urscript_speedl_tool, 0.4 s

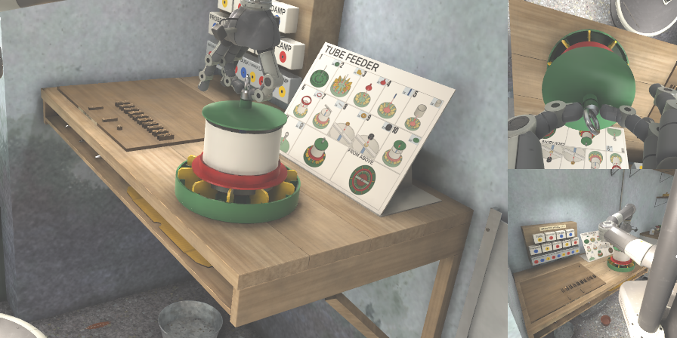R 19 368 1224, -1 100 6, -69 -5 72, 22, tips 0 -25 158, 30 94 176, 0 21 160, -30 94 176. Camera 1433, 4 40 92, 100 -10 0

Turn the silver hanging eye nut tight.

speedl(in_tool([0.001, 0.001, 0.001, 0.01, -0.01, -0.11]), a=5)
rq_move(190)
set_thumb([0.000, -0.014, 0.000])
set_index([0.000, 0.063, -0.037])
set_middle([0.000, 0.016, 0.000])
set_ring([0.000, 0.059, -0.035])
